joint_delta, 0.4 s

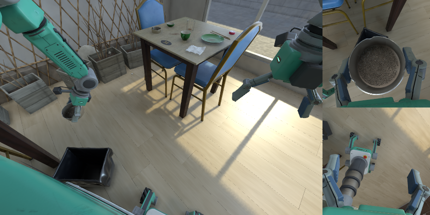R joints 158 6 34 114 -22 -52 44, 397 -118 1013, 0 0 -100, 0 -100 0, 116. L joints 121 32 -6 103 -71 -53 1, 340 593 738, -41 48 -78, 59 79 17, 92. Torso joints 239. Base. Camera 116 31 1240, 62 24 -75, 37 -93 0

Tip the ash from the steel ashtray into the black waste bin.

R499501499500500499499500 L408554434442415652724490 B500500500
